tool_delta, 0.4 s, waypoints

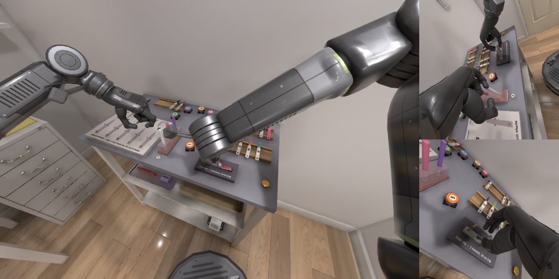R 28 375 298, 4 100 3, 26 -4 97, 17, tips 15 31 124, 24 63 126, 7 63 125, -10 40 66, -22 40 59. L -217 308 355, 6 100 0, -100 6 -8, 13, tips 17 -27 106, 18 -67 107, 7 -43 74, -9 -40 66, -21 -39 59. Base. Head -8 38. Camera 447, 1 71 71, 100 -2 0

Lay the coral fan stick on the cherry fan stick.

R463534484499503448501t500500500i500500500m500499500r500500500l500499501 L500499500500500500501t500500500i499500500m500500500r500500500l500500500 B500500500 E500500
